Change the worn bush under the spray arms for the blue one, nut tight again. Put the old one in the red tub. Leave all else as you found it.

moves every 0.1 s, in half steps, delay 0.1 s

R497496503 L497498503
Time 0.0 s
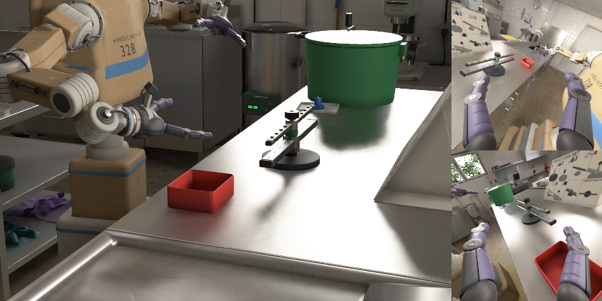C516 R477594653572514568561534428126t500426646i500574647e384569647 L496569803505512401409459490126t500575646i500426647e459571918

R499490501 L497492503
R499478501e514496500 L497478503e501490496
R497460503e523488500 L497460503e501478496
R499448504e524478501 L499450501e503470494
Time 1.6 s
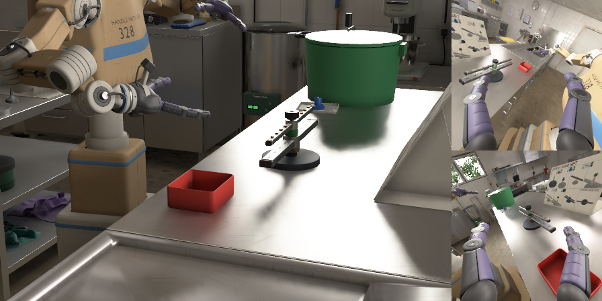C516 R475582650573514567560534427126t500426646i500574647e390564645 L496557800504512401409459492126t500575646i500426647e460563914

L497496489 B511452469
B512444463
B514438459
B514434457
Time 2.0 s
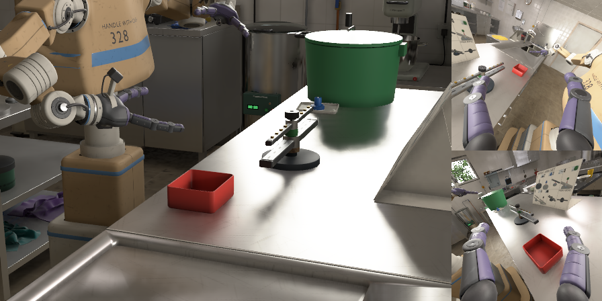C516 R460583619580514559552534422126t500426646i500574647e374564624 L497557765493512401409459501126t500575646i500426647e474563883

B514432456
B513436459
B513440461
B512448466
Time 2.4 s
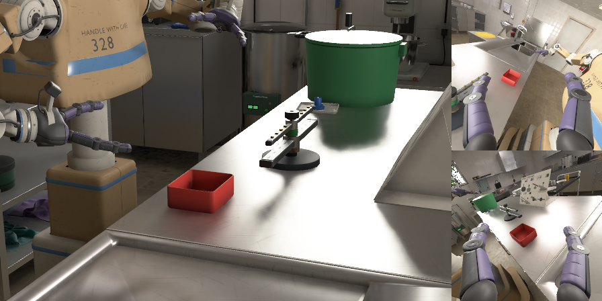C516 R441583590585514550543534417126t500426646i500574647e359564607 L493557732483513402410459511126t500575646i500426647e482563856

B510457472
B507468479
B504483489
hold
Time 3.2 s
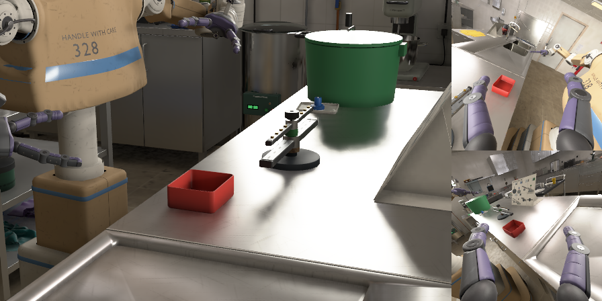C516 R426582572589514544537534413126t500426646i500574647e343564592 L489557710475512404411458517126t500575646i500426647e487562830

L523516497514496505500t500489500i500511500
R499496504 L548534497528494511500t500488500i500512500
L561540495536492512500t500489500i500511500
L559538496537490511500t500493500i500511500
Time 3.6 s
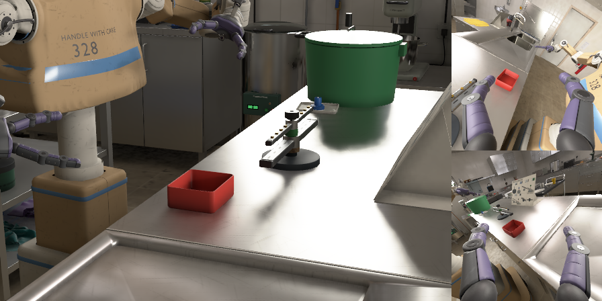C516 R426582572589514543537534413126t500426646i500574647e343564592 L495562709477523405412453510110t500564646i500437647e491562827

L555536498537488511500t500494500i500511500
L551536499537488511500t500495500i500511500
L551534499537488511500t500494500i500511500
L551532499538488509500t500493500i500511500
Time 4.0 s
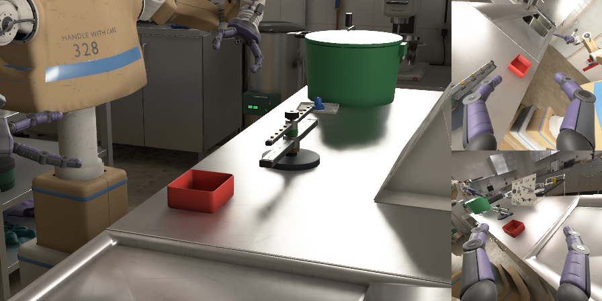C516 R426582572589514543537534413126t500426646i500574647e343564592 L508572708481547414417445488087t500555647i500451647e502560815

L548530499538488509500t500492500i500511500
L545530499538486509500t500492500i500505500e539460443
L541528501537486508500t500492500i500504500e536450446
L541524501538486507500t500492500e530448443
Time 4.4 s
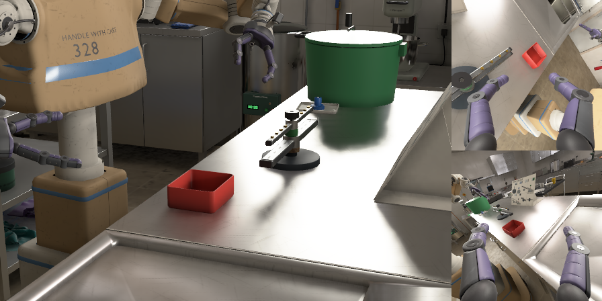C516 R427582572589514543537534413126t500426646i500574647e343564592 L517578707484564425423445469069t500546647i500460647e508556806

L538522504537486505500t500501499i500506499e529448439
L537522502538486504500t500490498i500520496e522440440
L533522504537486502500t500495499i500506499e518434445
L533520504538484501500t500498500i500494501e513424443
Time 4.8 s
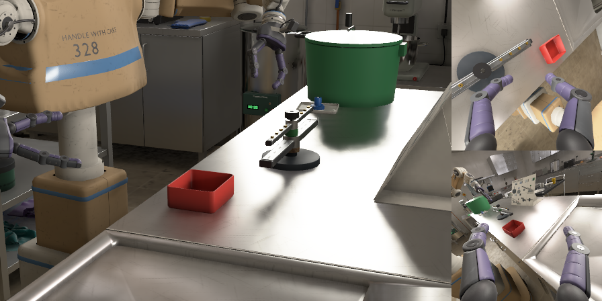C516 R426583572589514543537534413126t500426646i500574647e343564592 L526585707487583445429454447046t500536645i500473645e514541792

L533518507537484500500e506426436
L531518508537484500500e502432429
L528520508537482500500e498440425
L528518508537482497500e492446419
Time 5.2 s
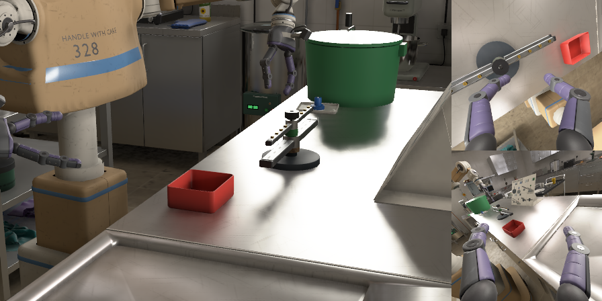C516 R426583572589514543537534413126t500426646i500574647e343564592 L532589709491593464436467431059t500538646i500463647e515531782

L527518510535482495500e488452415
L526518511537482494500e480460411
L523518511535482492500e476468407
L519518512532484492500e475484411
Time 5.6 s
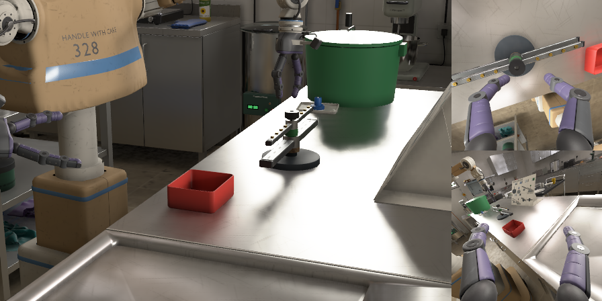C516 R426583572589514543537534413126t500426646i500574647e343564592 L539593711497600491446491416059t500538646i500463647e511519762

L511510508520490494500e482494438
L503502506508496497500
hold
hold
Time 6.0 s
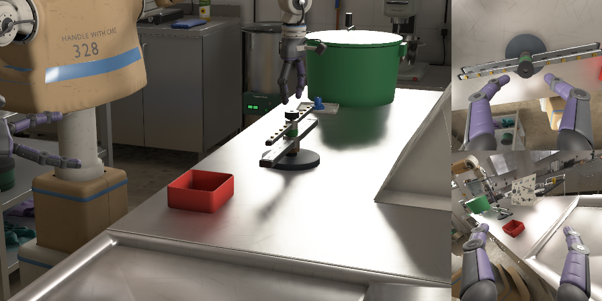C516 R426583571589514544537534413126t500426646i500574647e343564592 L540595712500600500450500413059t500538646i500463647e509518755

L497500503
hold
hold
L494498503
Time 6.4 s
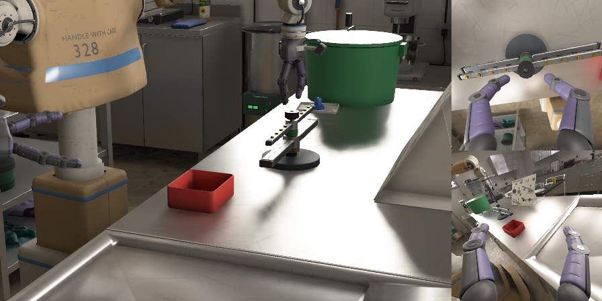C516 R426583572589514544537534414126t500426646i500574647e343564592 L540595712500600500450500413059t500538646i500463647e509518755

hold
hold
hold
L500522506t500495500i500505500e501506499
L500546506e504512501
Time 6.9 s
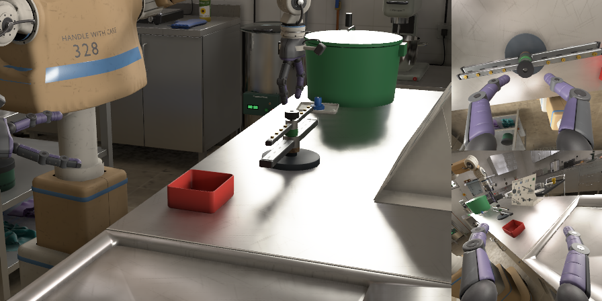C516 R426582572589514544537534414126t500426646i500574647e343564592 L540595712500600500450500413059t500538646i500463647e509518755

L499552507t500495500i500505500e504514499
L497542506t500495500i500505500
L499522504i500505500
Lt500496500i500505500
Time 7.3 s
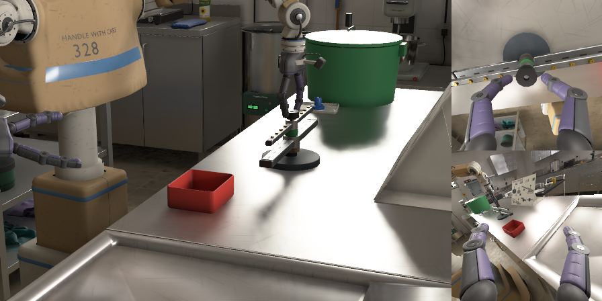C516 R426583572589514544537534413126t500426646i500574647e343564592 L540604712500600500450500413048t500532646i500468647e510520756

Lt500496500i500506500
L497498503t500496500i500505500
Lt500496500i500505500
Lt500496500i500501499
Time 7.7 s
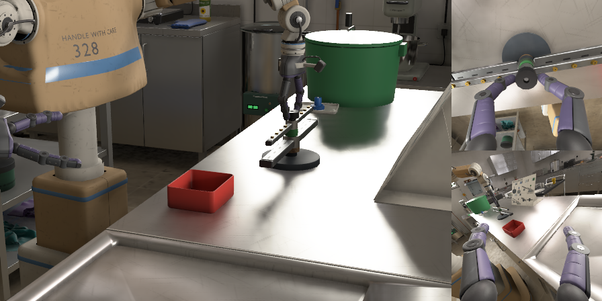C516 R426582572589514544537534414126t500426646i500574647e343564592 L540605712500600500450500413037t500527646i500474647e510521756

Lt500496500
Lt500495499i500511497
Lt500484494i500529489
Lt500474488i500543479
L499496504t500471486i500544476
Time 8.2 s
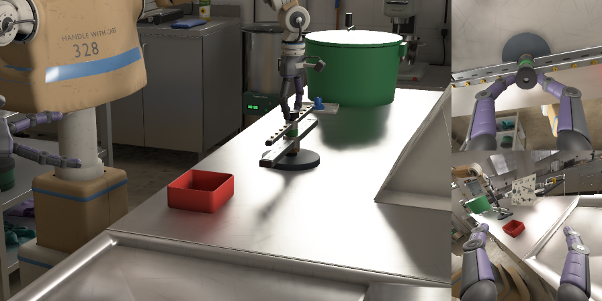C516 R426582572589514544537534413126t500426646i500574647e343564592 L540606712500600500450500413030t500523645i500476646e510521756

L499494504t500471486i500544476
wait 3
L499494504500492500500
L499492504500454500500e497496494
L499492504499414499500e497494494
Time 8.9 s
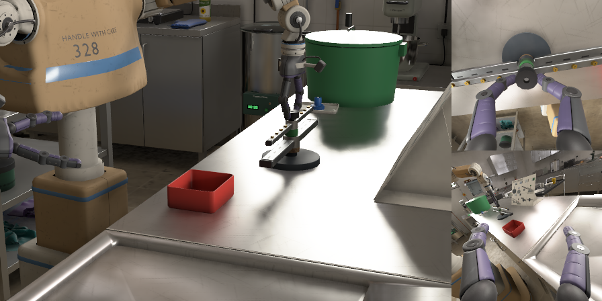C516 R426582572589514544537534413126t500426646i500574647e343564592 L540606712500600500454500411030t500523645i500476646e511521756

L499494504499390499500e499498496
L499492504500382500500e498502493
L499494504500382500500e497498492
L497494506500384500500
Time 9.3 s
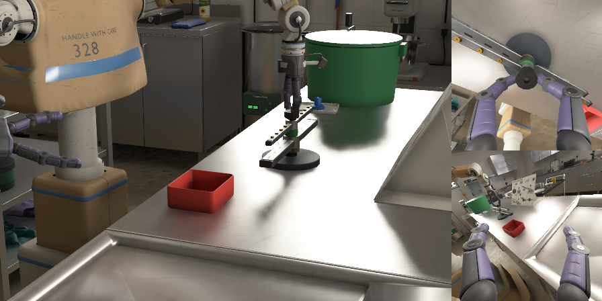C516 R426582572589514544537534414126t500426646i500574647e343564592 L540605712500600500527500404030t500523645i500477646e510521756

L497492506500384500500e497500494
L499494507500386500500e497498492
L497494506500384500500
L497492506500384500500e498502493
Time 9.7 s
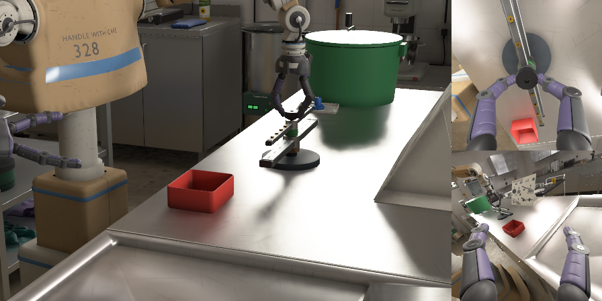C516 R426582571589514544537534414126t500426646i500574647e343564592 L540605712500600500588500453030t500523645i500477646e510520756

L497494506500386500500e496496490
L496494507500386500500
L496492507500388500500e498500493
L496494507500384500500e496494493
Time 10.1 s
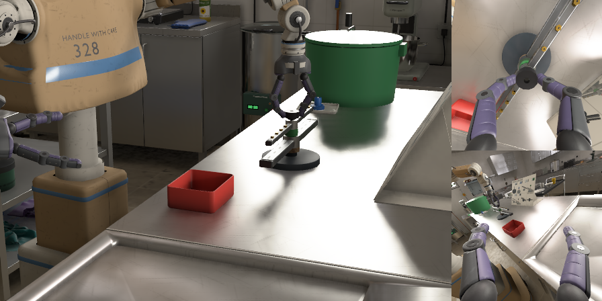C516 R426583571589514544537534414126t500426646i500574647e343564592 L541605712501600500595500531030t500523645i500477646e511521756

L496494507500384500500e496496490
L494492506500384500500e497502492
L494494506499384501500e498502490
L494494506499386501500e498500490
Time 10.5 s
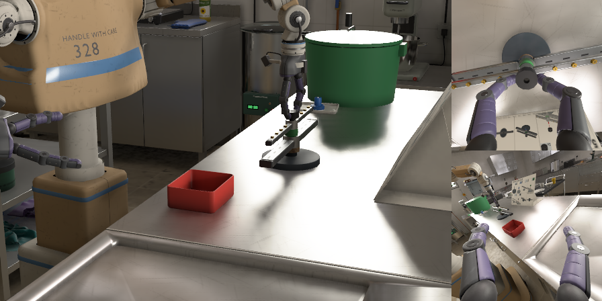C516 R427583571589514544537534414126t500426646i500574647e343564592 L541605712501600500542500591030t500523645i500477646e510520756

L494492506500386500500e497498492
L494494506500388500500e498502490
L496494504500388500500e497500492
L496494504499386501500
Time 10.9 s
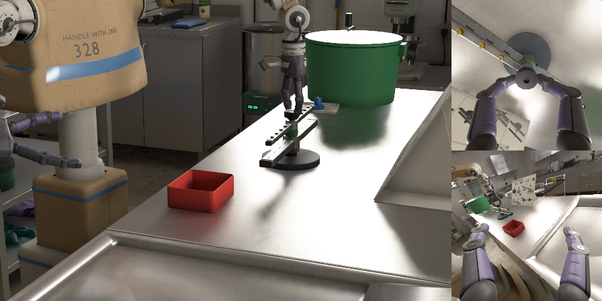C516 R426583572589514544537534414126t500426646i500574647e343564592 L541605713501600500454500589030t500523645i500477646e510520756

L494492503499386501500e497500492
L494494503499392501500e497498492
L494494503500432500500
hold
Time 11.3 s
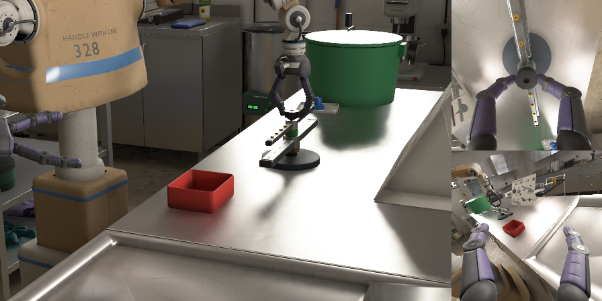C516 R427582572589514544537534414126t500426646i500574647e343564592 L541605713500600500409500542030t500523645i500476646e510520756

L497494503500496500500
hold
hold
Lt500477490i500534484
Lt500492498i500513497
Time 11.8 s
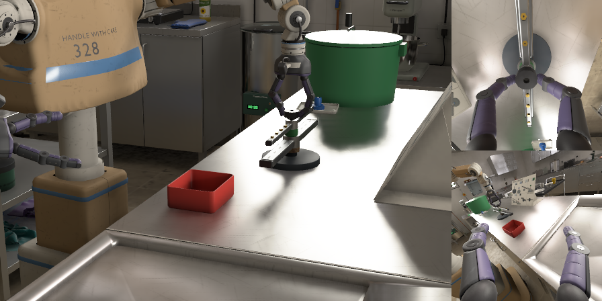C516 R426582572589514544537534414126t500426646i500574647e343564592 L541605713500600500407500538030t500523645i500476646e510521756

Lt500501500i500499500
L497496503500508500500t500503500i500497500
L497498503500544500500t500505499i500496499
L497498503500586500500t500508500i500493499
L499498504500608500500t500506501i500494500
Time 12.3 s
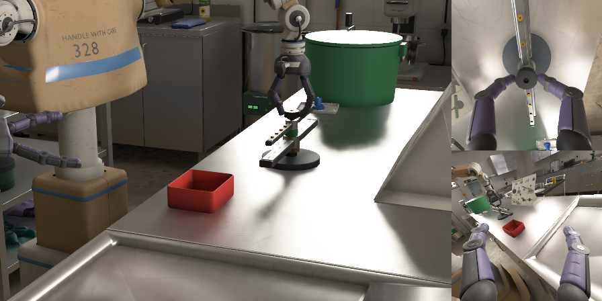C516 R426583572589514544537534414126t500426646i500574647e343564592 L540605712501600500413500549037t500527645i500473647e510520756

L499498504500614500500i500497500
L499498504500614500500
L497498503500614500500e497498492
L497498503500616500500
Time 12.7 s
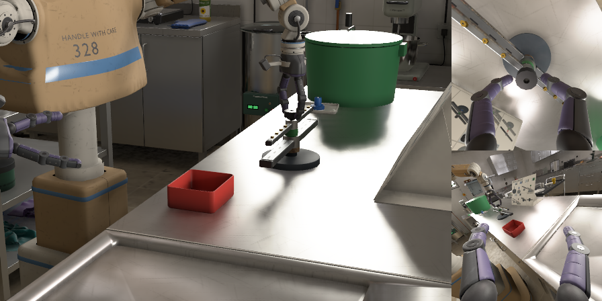C516 R426583572589514544537534413126t500426646i500574647e343564592 L540605712501600500471500596048t500533646i500468646e509517756

L499498504500614500500e500504492
L499498504500614500500
L499498504500616500500e500506492
L499498504500614500500
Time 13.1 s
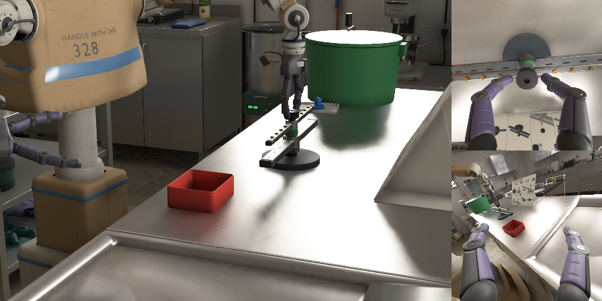C516 R426582572589514544537534414126t500426646i500574647e343564592 L540605712500600500551500586048t500533646i500468646e509517756

L499498504500614500500e500506492
L497498503501612499500e501508493
L497498503500612500500
L499498501500612500500e497500494
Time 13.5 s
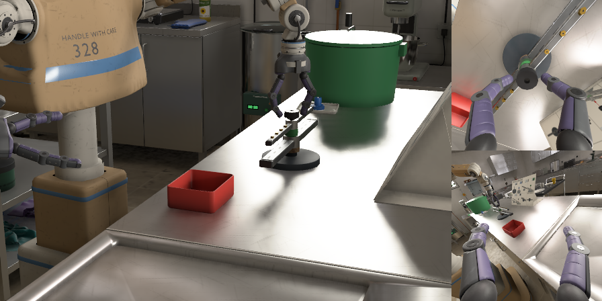C516 R426583572589514544537534414126t500426646i500574647e343564592 L540605712500600500597500523048t500533646i500468646e509517756

L499496504500614500500e498504493
L499498504500614500500e500506494
L499498504500612500500e500504494
L499498501500614500500
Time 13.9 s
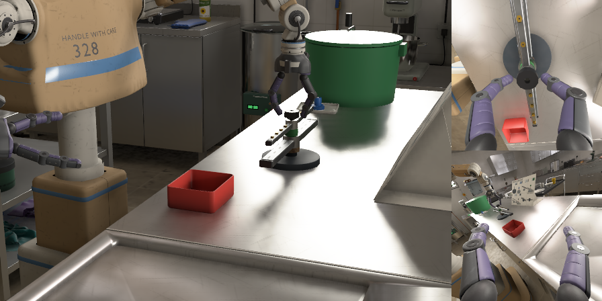C516 R426582572589514544537534414126t500426646i500574647e343564592 L540605712500600500578500438048t500533646i500468646e509517755

L499498501499616499500e500504494
L499496504499616499500e501506496
L497498506500612500500
L499498504500614500500e498502493
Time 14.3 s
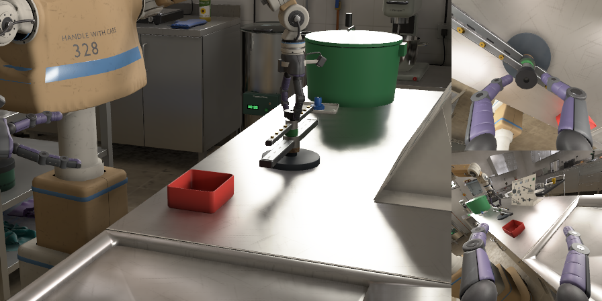C516 R426583572589514544537534413126t500426646i500574647e343564592 L540605712500600500510500400048t500533646i500468646e509517755

L499498504500608500500
L499498504500570500500
hold
hold
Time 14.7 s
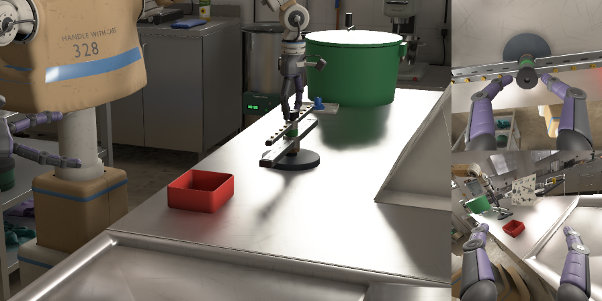C516 R426583572589514544537534414126t500426646i500574647e343564592 L540605712500600500452500412048t500533646i500468646e509516755

hold
Lt500494500i500505500
hold
Lt500494500i500505500
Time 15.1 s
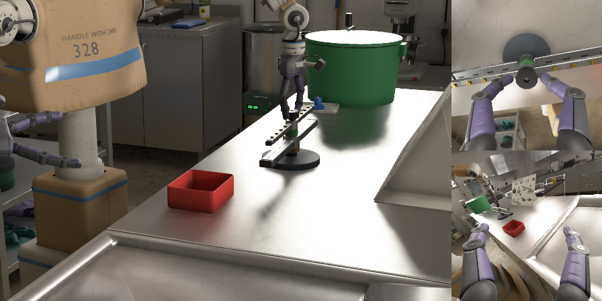C516 R426582572589514544537534414126t500426646i500574647e343564592 L540605712500600500450500413043t500530646i500470646e509516755

Lt500494500i500505500
Lt500494500i500505500
Lt500499499i500505500
Lt500495498i500506498
L500498503t500486495i500518494
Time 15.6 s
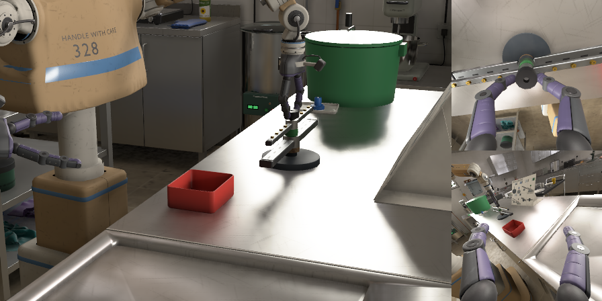C516 R426583572589514544537534413126t500426646i500574647e343564592 L540605712500600500450500413033t500525646i500475647e509516755

Lt500478492i500528488
Lt500477491i500530487
Lt500477491i500531487
L499498504
hold
L499496504
L499494504
hold
L499494504500478500500
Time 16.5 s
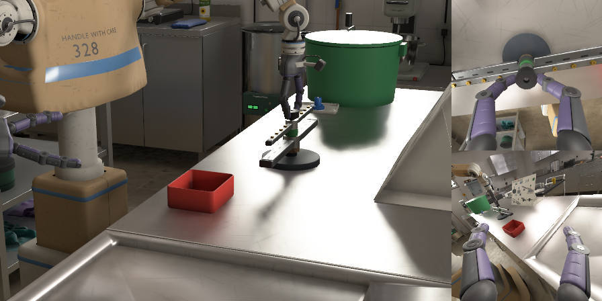C516 R426583572589514544537534413126t500426646i500574647e343564592 L540605712500600500450500413030t500523646i500476646e509516755

L499492504500434500500
L499494504499400499500
L499494504499388499500
L499494504500386500500
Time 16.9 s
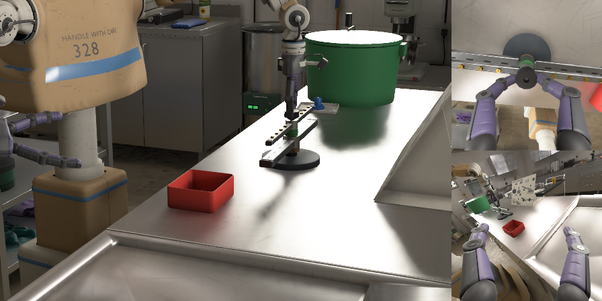C516 R426583571589514544537534414126t500426646i500574647e343564592 L540605712501600500498500400030t500523646i500476646e510519756

L499494504500386500500e501512490
L499494504500386500500e498504490
L499494504500384500500e496496490
L499494504500386500500e496496493
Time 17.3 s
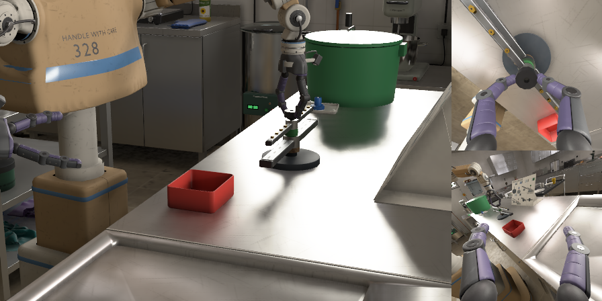C516 R426583571589514544537534414126t500426646i500574647e343564592 L541605712500600500563500422030t500523646i500476646e510521756

L497494506500386500500
L497494506500384500500e498502493
L496494504500386500500e496494493
L496494504500384500500
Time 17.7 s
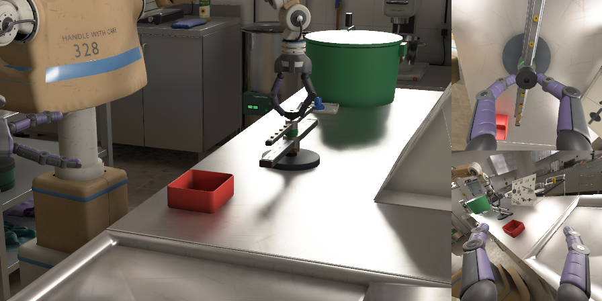C516 R427583572589514544537534414126t500426646i500574647e343564592 L541605712500600500600500502030t500523646i500476646e510520756

L496494504500388500500e498504493
L496494504500384500500e497500492
L496494504500386500500e496494493
L496494504500386500500
